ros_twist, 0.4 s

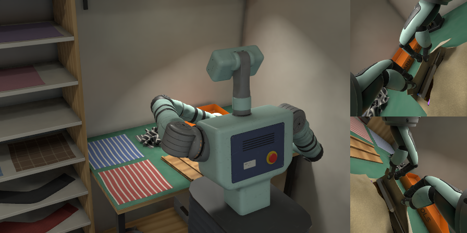R 468 -247 67, 27 15 -95, 83 47 30, 0, tips 13 32 105, 19 41 105, 4 37 105. L 466 -179 65, 15 -8 -99, -89 43 -17, 0, tips 13 -33 105, 18 -41 105, 3 -36 104. Base. Camera -899 811 1013, 78 -44 -44, -49 -87 2

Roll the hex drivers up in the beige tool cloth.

right_twist: {linear: {x: -0.023, y: -0.001, z: 0.010}, angular: {x: 0.04, y: -0.07, z: -0.05}}
right_gripper: {position: 0.000}
right_thumb: {thumb_x: 0.000, thumb_y: 0.000, thumb_z: 0.000}
right_index: {index_x: 0.000, index_y: 0.000, index_z: 0.000}
right_middle: {middle_x: 0.000, middle_y: 0.000, middle_z: 0.000}
left_twist: {linear: {x: -0.022, y: 0.001, z: 0.012}, angular: {x: -0.07, y: -0.14, z: 0.06}}
left_gripper: {position: 0.000}
left_thumb: {thumb_x: 0.000, thumb_y: 0.000, thumb_z: 0.000}
left_index: {index_x: 0.000, index_y: 0.000, index_z: 0.000}
left_middle: {middle_x: 0.000, middle_y: 0.000, middle_z: 0.000}
cmd_vel: {linear: {x: 0.000, y: 0.000}, angular: {z: 0.000}}
